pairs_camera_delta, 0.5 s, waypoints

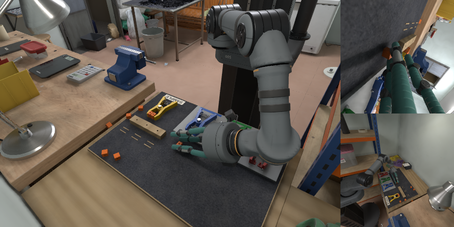R 25 84 646, -65 7 75, -75 6 -66, 30. Base. Camera 529, -7 -76 -65

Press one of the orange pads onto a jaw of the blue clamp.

position x=+1 y=-16 z=-16 rotation rx=-0.9 ry=+6.3 rz=-28.2 grip=+4 | base forward=+0 left=+0 turn_left=+0.0
